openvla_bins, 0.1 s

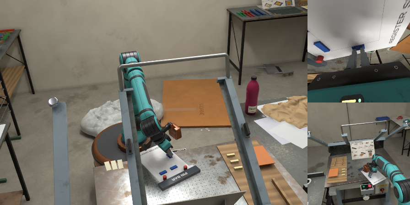R 81 260 1697, 42 65 63, -52 -39 75, 12. Base. Camera 1090, -6 -87 -49

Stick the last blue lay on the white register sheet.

129 121 123 126 128 129 27 128 128 128
